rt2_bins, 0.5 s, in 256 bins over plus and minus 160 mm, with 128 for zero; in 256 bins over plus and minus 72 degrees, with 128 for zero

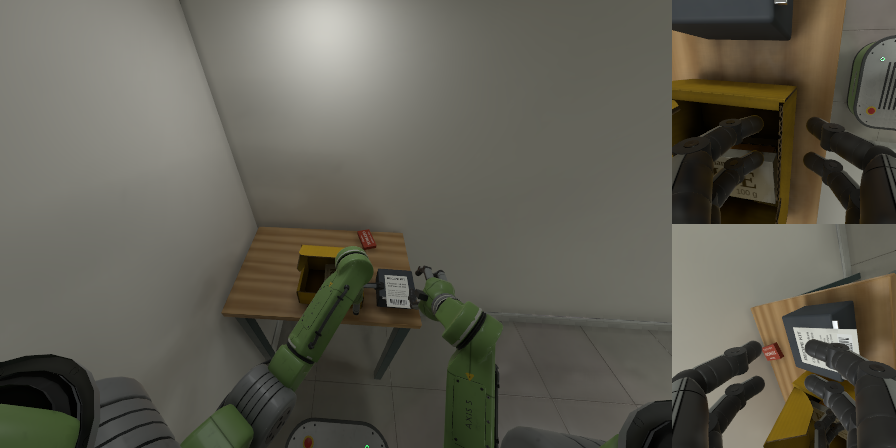R 462 -217 1044, 75 -1 -67, -64 26 -72, 38, tips 18 -27 147, 18 27 147, -18 27 147, -18 -27 146. L 471 -19 929, 21 0 -98, -98 1 -21, 38, tips 19 27 146, 18 -26 147, -18 -27 146, -18 27 146. Base. Camera 114 4 1606, 72 4 -70, 6 -100 0

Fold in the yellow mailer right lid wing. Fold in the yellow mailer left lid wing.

0 128 128 128 128 128 128 179 128 128 128 128 128 128 128 128 128 128 128 128 125 128 140 128 128 128 178 128 128 128 128 128 128 128 128 128 128 128 128 128 128 128
